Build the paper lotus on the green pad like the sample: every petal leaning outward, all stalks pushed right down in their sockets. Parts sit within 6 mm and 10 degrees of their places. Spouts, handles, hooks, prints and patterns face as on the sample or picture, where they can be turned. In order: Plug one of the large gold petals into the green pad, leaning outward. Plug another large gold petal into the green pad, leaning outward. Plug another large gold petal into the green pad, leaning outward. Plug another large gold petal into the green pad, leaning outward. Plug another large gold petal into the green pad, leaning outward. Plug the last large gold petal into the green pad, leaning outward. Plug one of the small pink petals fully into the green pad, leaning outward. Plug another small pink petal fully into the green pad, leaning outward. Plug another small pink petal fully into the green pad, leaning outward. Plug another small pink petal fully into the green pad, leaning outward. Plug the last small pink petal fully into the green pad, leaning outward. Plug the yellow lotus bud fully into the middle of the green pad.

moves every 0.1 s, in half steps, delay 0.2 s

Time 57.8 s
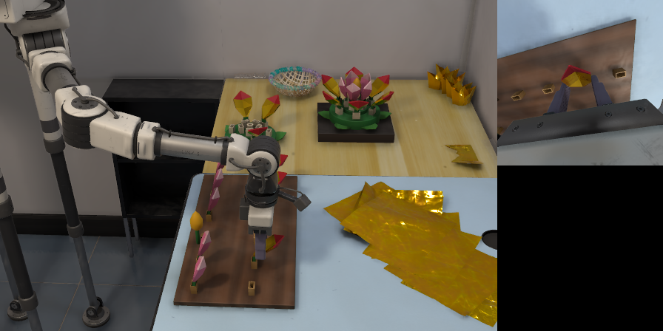C533 R501728516497600500490500400041e416657534

R499428510500496500500
R496408530500484500500
R493400552500468500500
R491412586500450500500e475446491
R486436609502436499500e477454492
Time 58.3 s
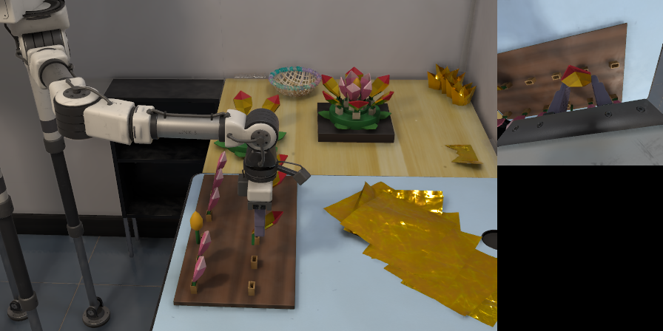C533 R501712519497600499497499400041e414651533

R484466626500426500500e481474495
R482484632501424502500e492494498
R481496634501422502500e503502501
R483498633503422501500e512500505
R482502636503422501500e521502509
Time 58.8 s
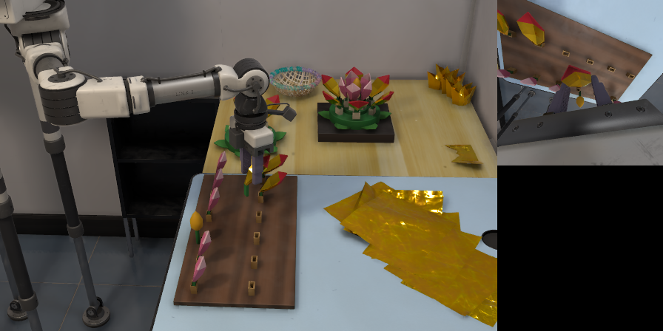C533 R497700547498600498552499415041e409643531

R482502636503422501500e530502513
R482500636503422501500e537502516
R483500633502422499500e544502521
R481502634502422499500e552502528
R481502634503422501500e557502532
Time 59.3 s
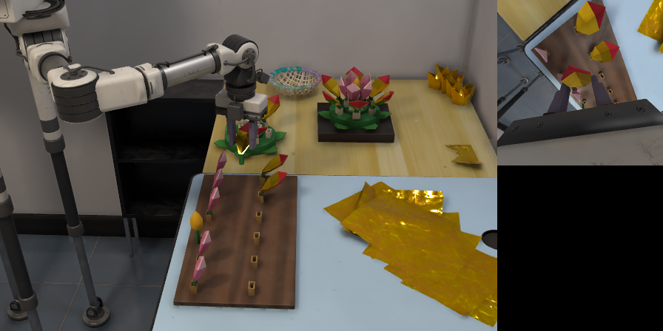C533 R492700581499600498594500467041e415643534

R481500634501422502500
R481500634501422502500
R481500634503424501500e572504554
R481502634503424501500e575504564
R480502633502424499500e574502571
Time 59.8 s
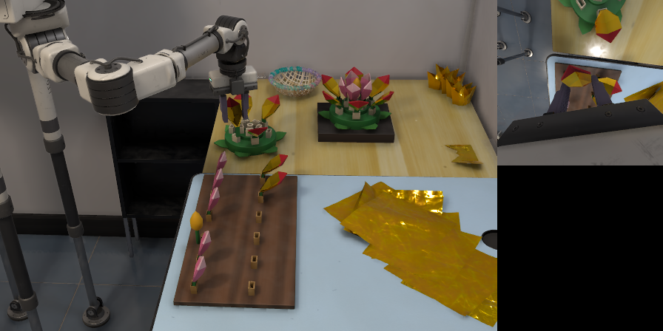C533 R487700614500600498594500533041e430643543

R480504633500422500500e575502580
R481504625501426502500e568504581
R485504616501434502500e561506580
R487506595503446501500e546506570
R490508572502460499500
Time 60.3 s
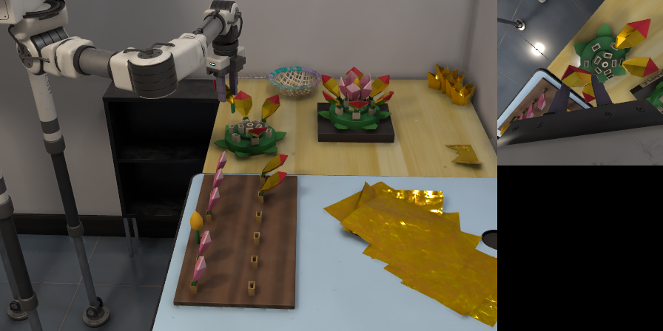C533 R482701646500600499554501584041e448644561

R493506545502474499500
R498504524500484500500
R499508510
R499508503
R500506500
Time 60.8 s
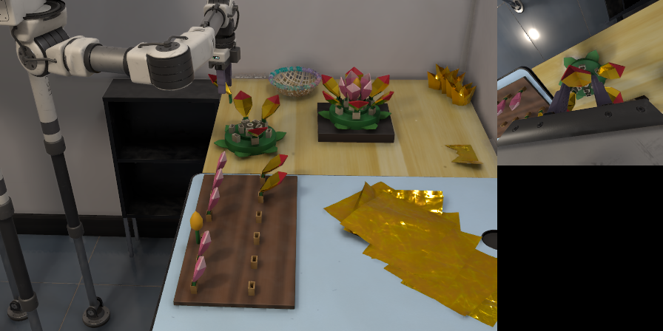C533 R480702660500600500529500596041e456645573

hold
hold
hold
R501502502501502502500
R503510501499502503500
R503528501498502505500
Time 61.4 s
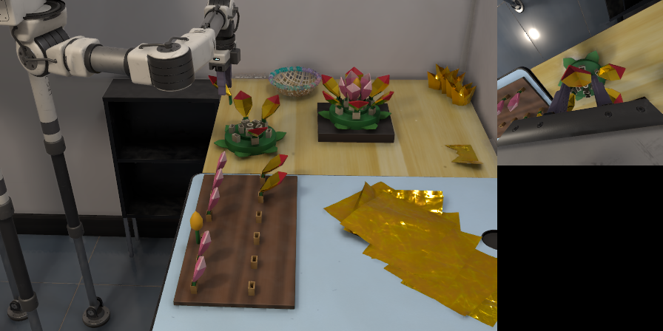C533 R480703660500600500529500596041e456646574

R500548500
R500560500
R500558500498500501500
R502548499e501518502
R500536500
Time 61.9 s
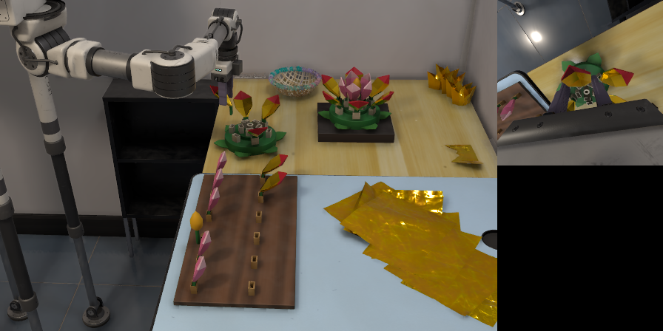C533 R481713661497600499530502595041e457651574

R500526500
R500522500
R500518500
R500512500
R500506500
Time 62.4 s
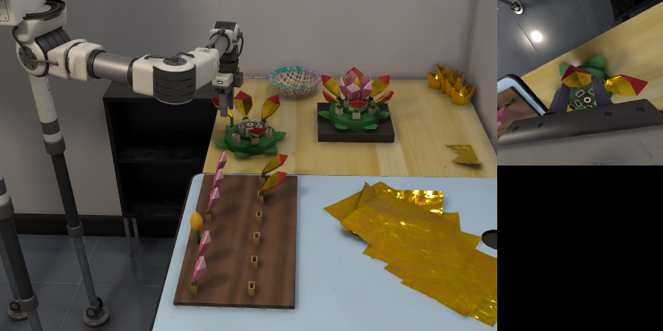C533 R481721660496600498530503595041e457655575

hold
hold
R500506500
R500512500
R500518500
R502520499
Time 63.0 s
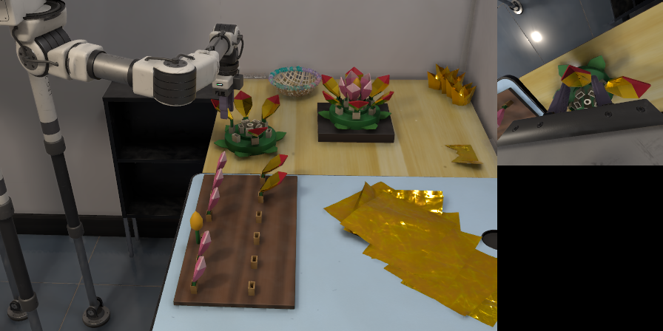C533 R481723661496600499530502595041e457656575

R502516499
R500512500
hold
hold
hold
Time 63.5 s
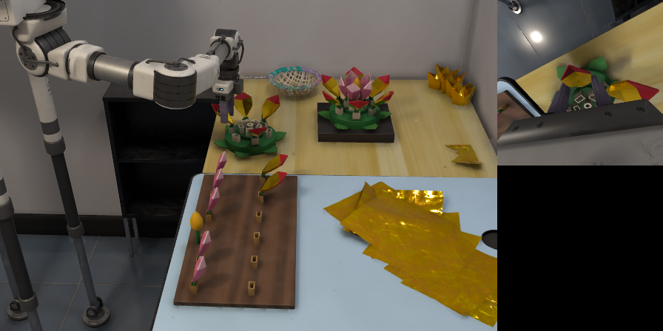C533 R481726661496600499530502595041e457658575

R502504499
hold
hold
R501504497
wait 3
R500504500
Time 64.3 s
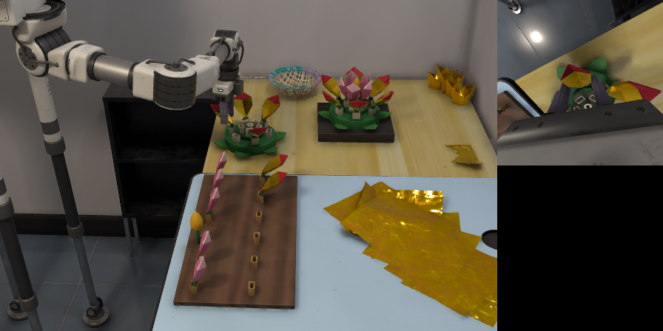C533 R481726660496600499530502595040e457659575

R500506500
hold
hold
hold
R502502499500500500522
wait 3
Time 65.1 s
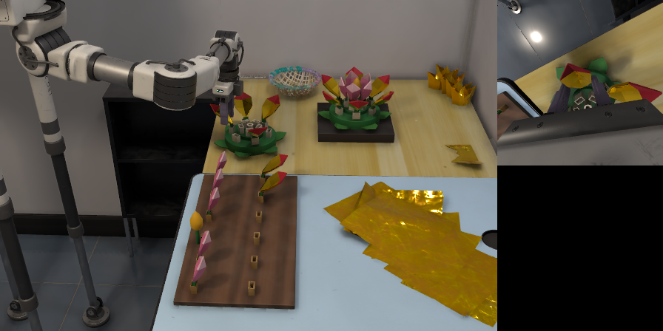C533 R481727661496600499530502595040e457659575

hold
hold
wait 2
R500494500
R500486500
R500474500e501478497
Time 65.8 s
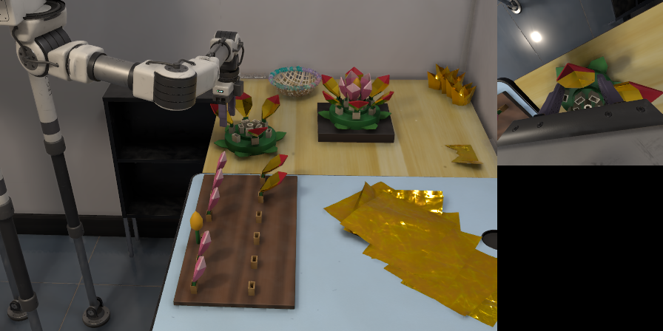C533 R481727661496600499530502595063e457659575

R500466500
R500466500
R500472500
R500482500
R498488501
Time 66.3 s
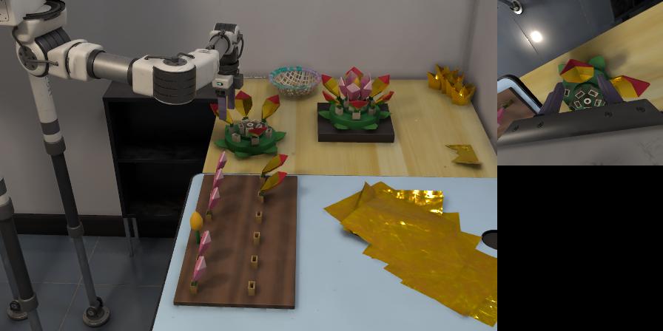C533 R481721660497600499530502595063e457655575

hold
hold
hold
R502490499500502500503
R503478496500506500500
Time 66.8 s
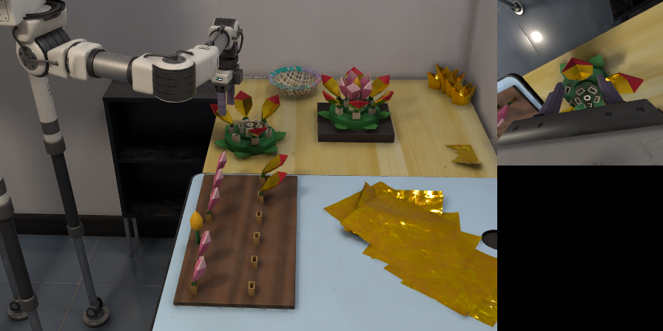C533 R481718661496600499530502595063e457654575

R509470479499526498500
R517468461499550498500
R527474439499578498500e475484452
R533482424499598498500e466486443
R536488418498608497500e463488443
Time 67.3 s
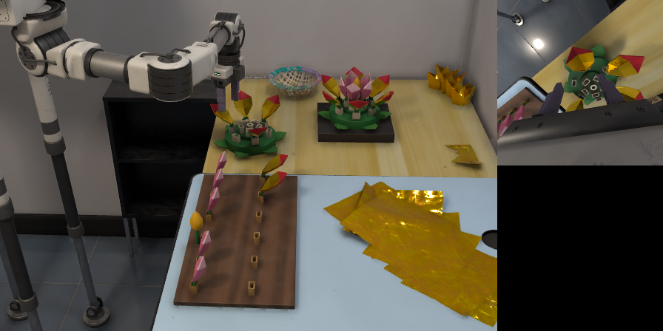C533 R483712655497600499552502586066e456652572

R537492415498610497500
R539494414497610499500
R536498413497612499500
R536500413497612499500
R536500413497612499500
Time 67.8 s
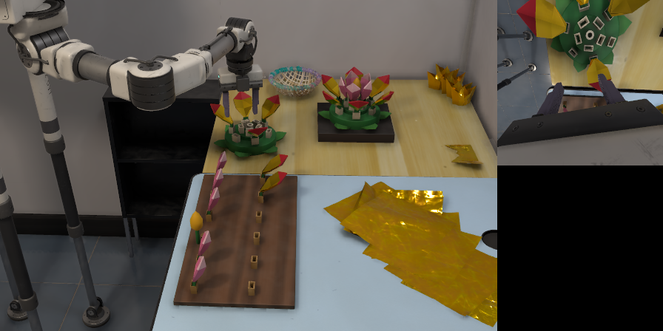C533 R492710635498600500600502510066e447650559

R536500413497612502500
R537502415497612502500
R535504416497610502500
R535504419497606502500
R531506428497594502500
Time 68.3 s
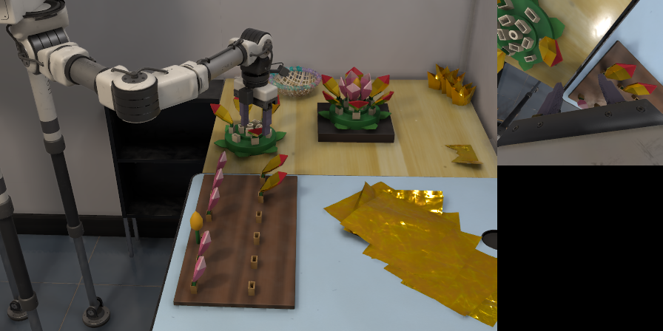C533 R501710613497600499564501423066e440652551

R526506440498578501500
R518508455498558501500
R512508468500542500500
R506508483500526500500
R504508491500514500500
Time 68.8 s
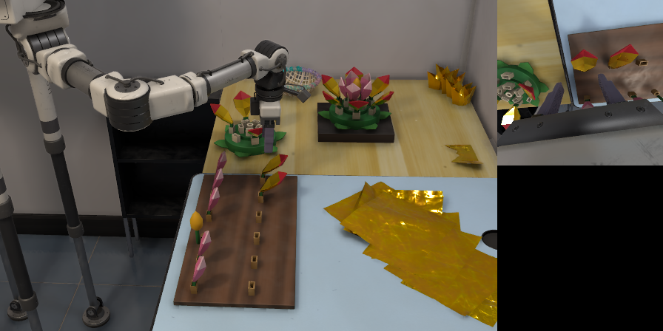C533 R508712598495600500501500400066e436655548

R503504496
hold
hold
R500506500
R499516498500498500500e501450497
R499532498e501454497
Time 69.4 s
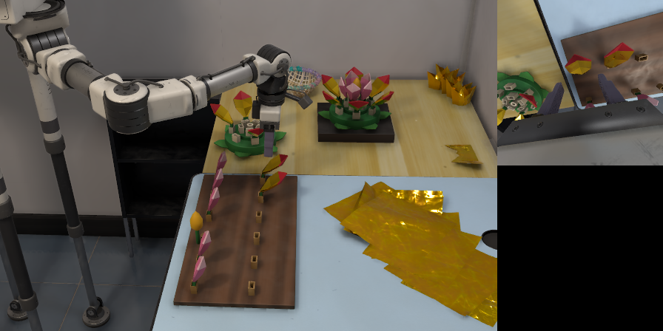C533 R509713596495600501491500400066e436657547

R498540497500498500497
R498552501500500500496
R500550500500500500500
R500540500
R500528500500500500497
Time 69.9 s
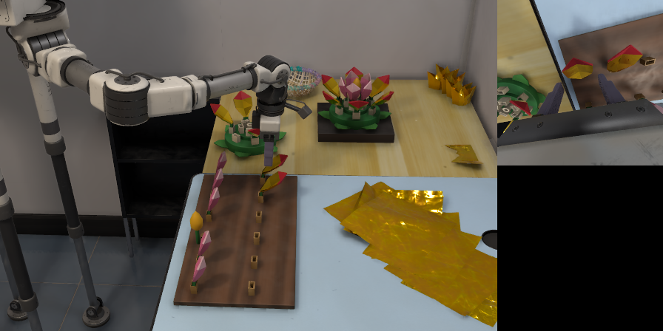C533 R508721596495600501493500400066e436653547

R500518500
R500512500500500500497
hold
R500502500500500500497
hold
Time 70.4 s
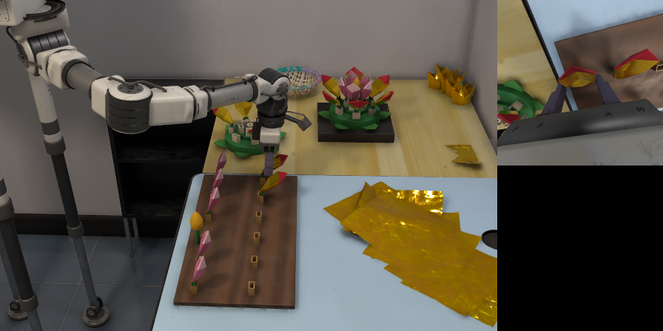C533 R508728596494600501492500400056e436657548

R500502500500500500497
hold
hold
hold
hold
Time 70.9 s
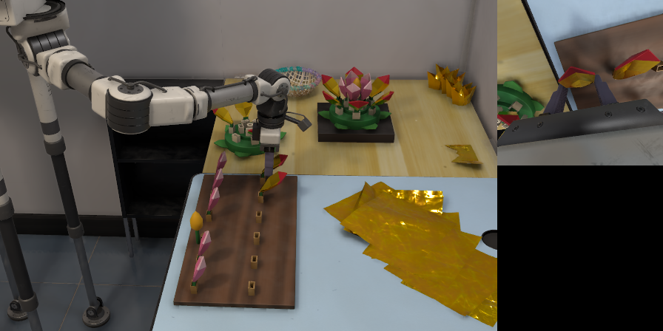C533 R508728596495600501492500400050e436657548

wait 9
R500500500
hold
hold
R500490500
R500474500500500500497
R501446502500500500496e498466497
R500422509500500500509
R502402531499504498500
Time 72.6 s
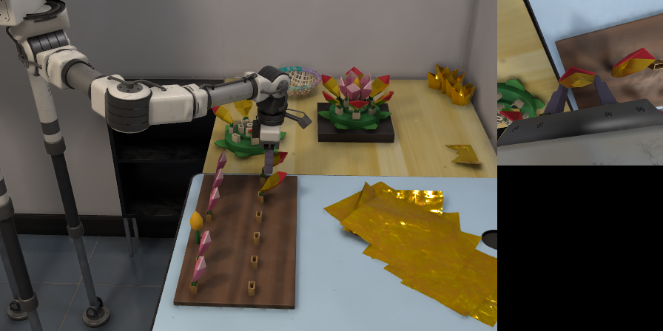C533 R508723596495600501492500400050e436655547

R506396559499506498497
R510412591501510497500e538456538
R511438618501514497500e553462557
R511468634501516497497e560474570
R511488609499514498500
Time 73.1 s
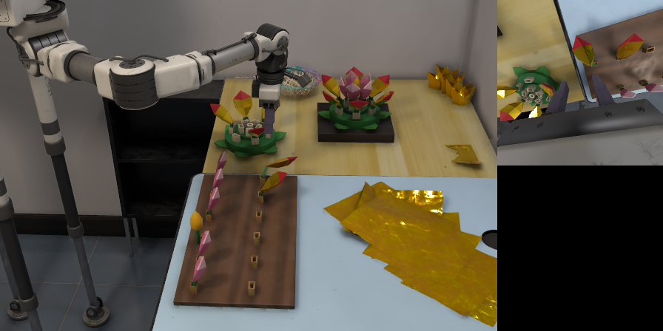C533 R510703609496600501487500401045e440645551

R506498556
hold
R499500498
hold
hold
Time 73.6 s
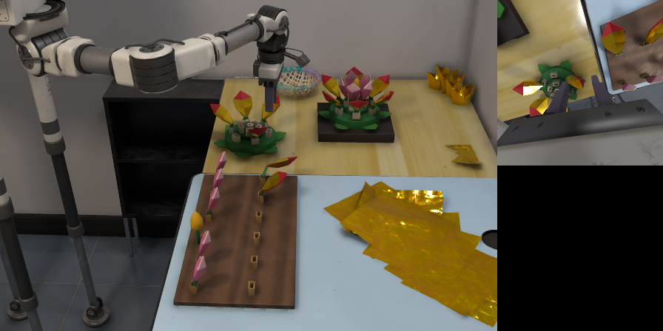C533 R511700626497600500479500402042e449642562

R502504492496500505522
R505508481488500511500
R510516465479498523500
R514524448469496534500
R521536431458496544500e549494592
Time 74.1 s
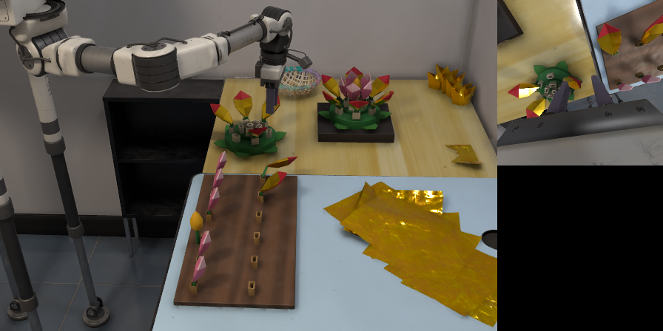C533 R512701624492600495480494402042e450642564

R521544424452496550500e556490620
R521548431457496542500e550508617
R516546447468498532500e536532597
R509544467479498519500
R505536484487498510500
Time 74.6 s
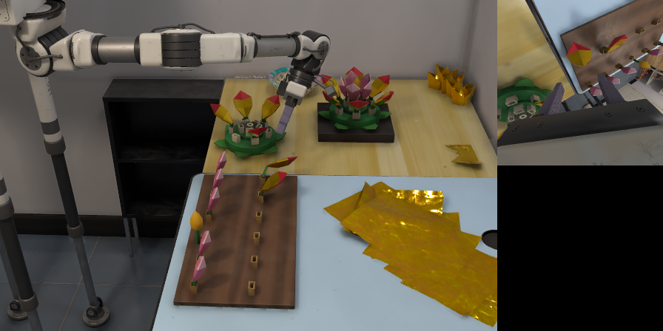C533 R517711608459583463492457410064e462642586

R502526492
R501516497
R502508499500500500500
hold
hold
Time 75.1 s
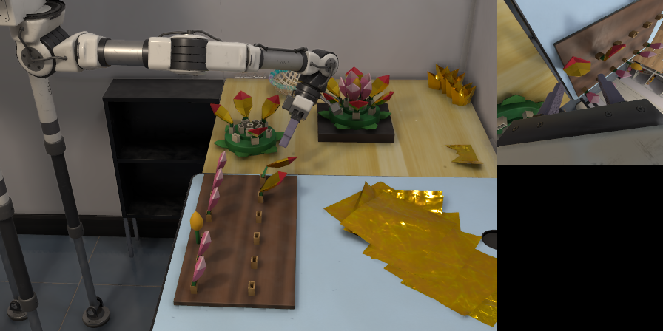C533 R517718605454577457496449414064e464649595

hold
R495506496
R491516492
R484528484500498500500
R479538480500498500493
R479536480
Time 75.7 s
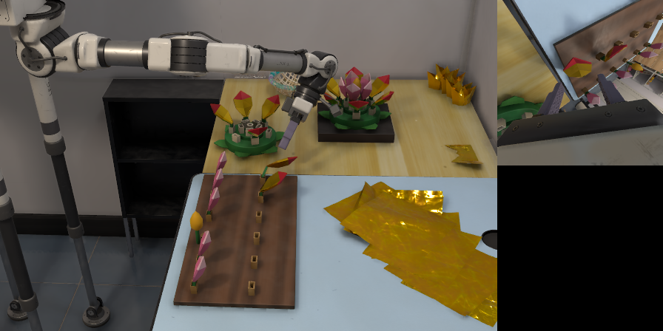C533 R517719604454577457496449414064e464649594

R481530483500500500487
R489518488
R491516492
hold
R496510497500500500496
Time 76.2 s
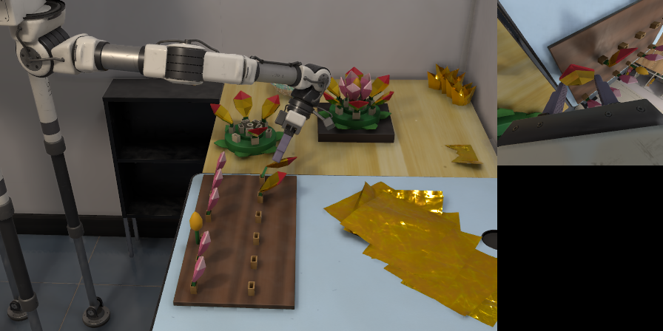C533 R513726600454577456497449414053e463651588

Re500496500
R496506497500500500495
hold
hold
hold
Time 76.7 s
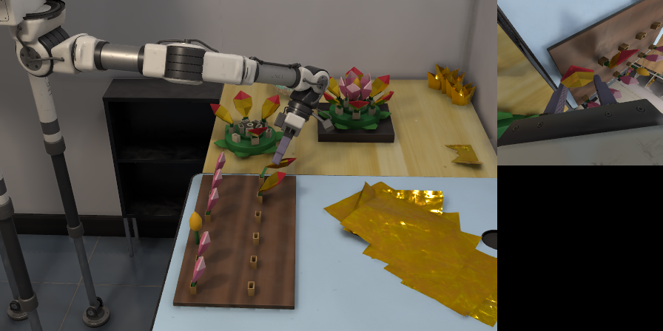C533 R512727599455577456497449414048e462651588

R498504501
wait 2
R501500502
R502496503
R503496505
R503496505502502499509
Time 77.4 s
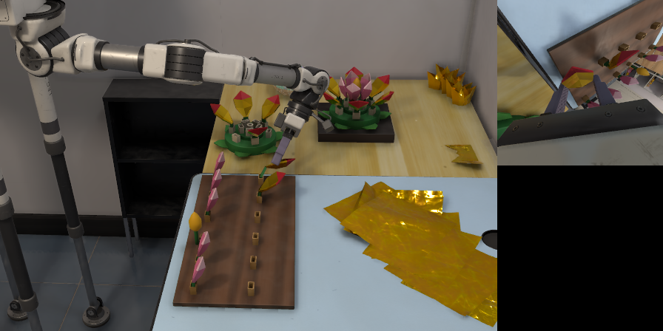C533 R512727599455577456497449414047e462651588

R501498502
hold
hold
hold
hold
hold
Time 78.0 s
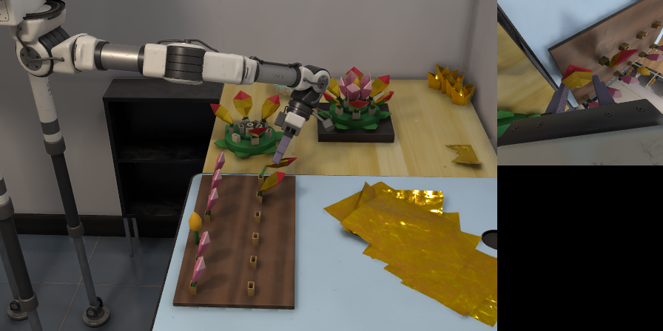C533 R512726600455578457496449414046e463651588

hold
hold
R497502499
R494506497
R491508496
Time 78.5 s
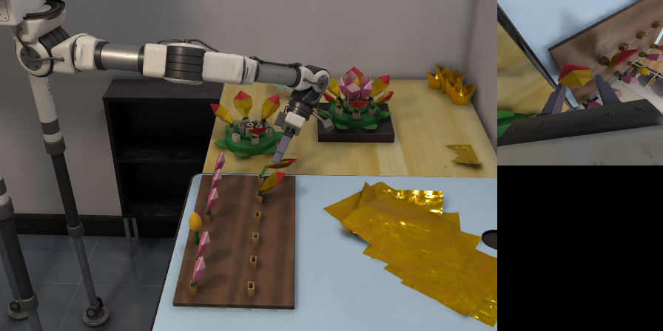C533 R512726600455578457496449414056e463651588

R491506496
R495504498
hold
hold
hold
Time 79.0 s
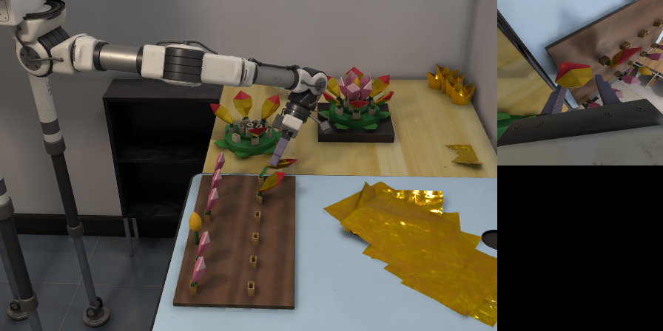C533 R511728599455578457496449414056e462651586

hold
R501502497
R503506496500500500497
R503506496
hold
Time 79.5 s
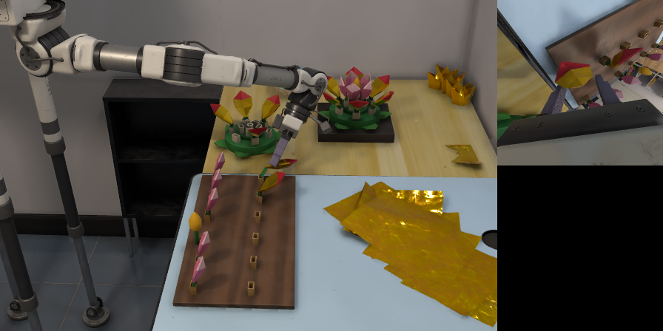C533 R511728599455578457496450414056e462651586

hold
R500500500500500500496
hold
R500500500500500500495
hold
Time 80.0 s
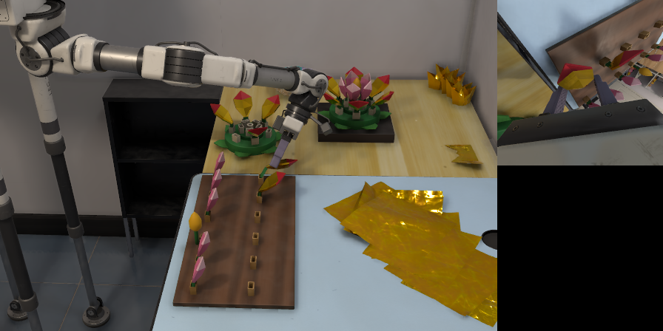C533 R511729599455578457496449414050e462652586

hold
hold
R500500500500500500496
hold
hold
hold
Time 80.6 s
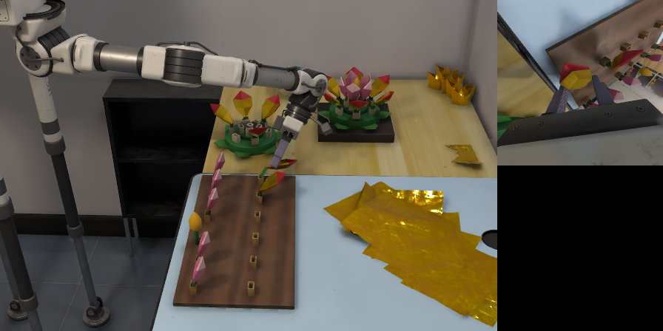C533 R511729599455578457496449414043e462652586

R500500500500500500497
R500500500500500500496
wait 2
R500500500500500500503
hold
R500496500500500500497
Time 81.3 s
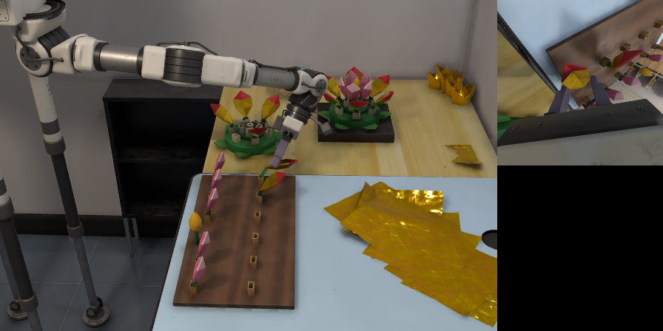C533 R511729599455578456496449414039e462652586

R500486500500500500496
R500472500
R501450502500500500495
R499428507502500499500e495442496
R501404522505502493500e489418492
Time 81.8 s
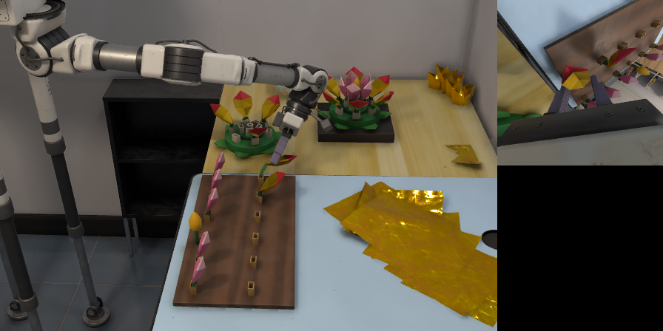C533 R511725599455578457496450414039e462650586

R500394546513504486500e483414486
R501406580523506476500e478428478
R503430606529508465500e477440476
R505462631532510459500e482468476
R505486639535512455500
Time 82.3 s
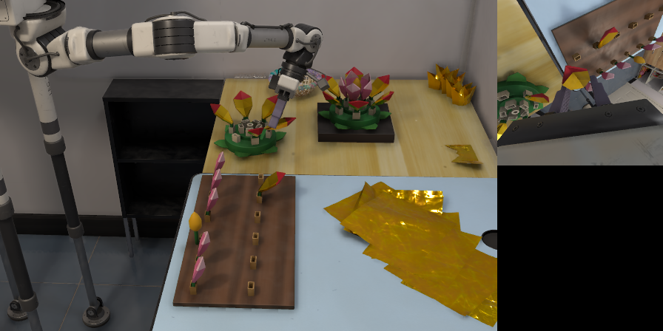C533 R511703610464587467488460409038e459633583

R506502637535512455500
R505506623532510459500
R506508600524508466500e496502493
R504510573518506474500e499500498
R503512546512504484500
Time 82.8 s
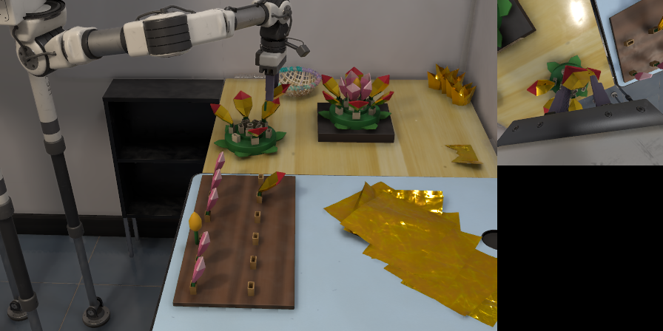C533 R512700642497600494471494405038e456629578

R502512524507502492500
R502512508
R501510502502500499500
hold
R500502500
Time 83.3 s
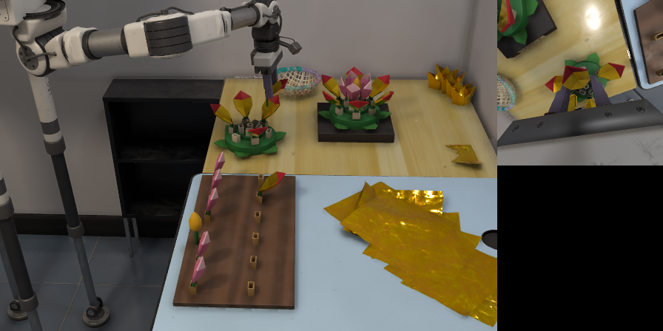C533 R513702651507600501468503405038e456630578

hold
hold
R500500500497502499500
R502500499496506500500
R503500501492514502500
R504504500490520503500
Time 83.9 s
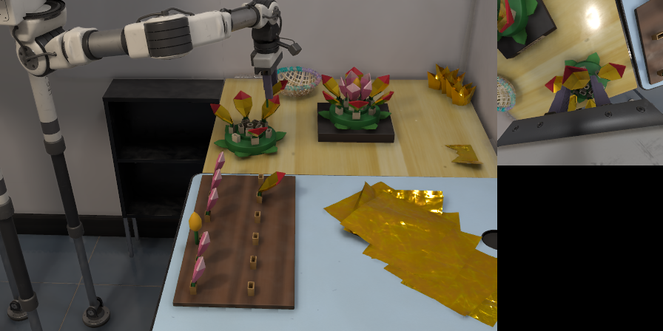C533 R513703651508600500467503406038e456630578

R503522501489520504500
R503544501489520504500e517512534
R501564502e515520526
R503568501496506500500
R502558499
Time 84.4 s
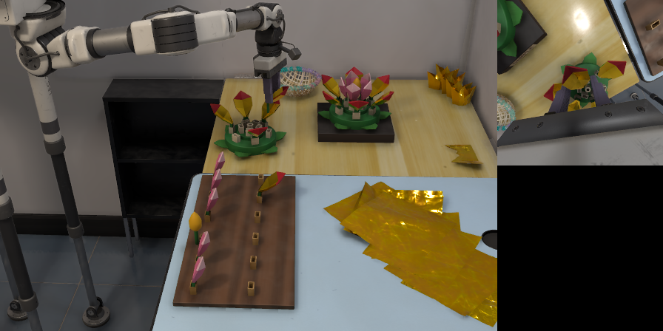C533 R514708651504599491453494412038e459631584

R500542500
R500532500
R500528500
R500522500
R500514500
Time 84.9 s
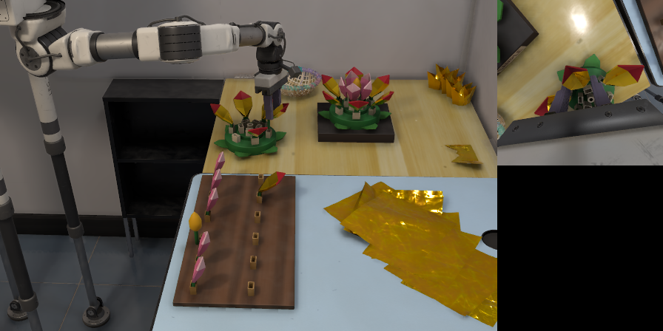C533 R514721651504599490452493413038e461637586

hold
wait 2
R500506500
R500512500
R498518501
R498520501
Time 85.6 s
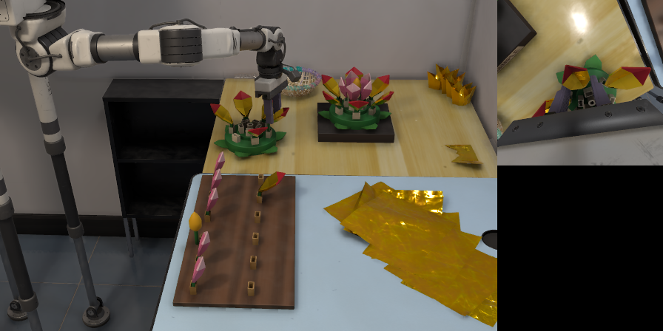C533 R514723651504599490452493413038e461639586

R498518501
R500512500
R499508503
hold
hold
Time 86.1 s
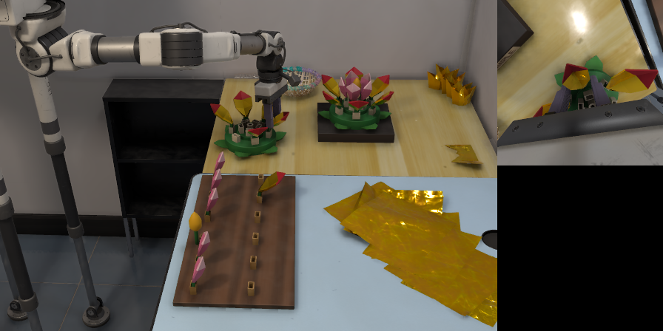C533 R514726651504599489452493413038e462641586

hold
R501504502
R501506502
hold
hold
R498504501
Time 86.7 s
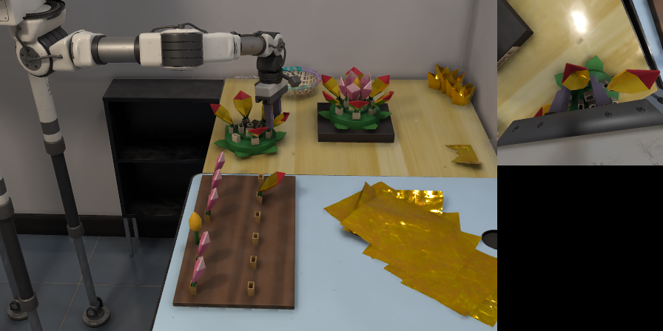C533 R514727651504599489452493413038e462642587

R498504501501500502524
hold
hold
hold
hold
